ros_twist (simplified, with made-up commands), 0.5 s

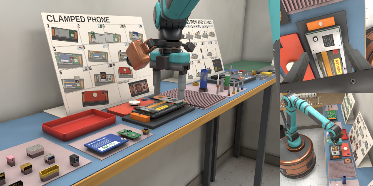R 471 -613 59, 0 0 -100, -98 20 0, 74. Camera 179 99 248, 47 -85 -24, -88 -48 -1

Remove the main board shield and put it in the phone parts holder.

twist: {linear: {x: -0.002, y: 0.000, z: -0.023}, angular: {x: 0.00, y: 0.00, z: 0.00}}
gripper: {position: 0.074}
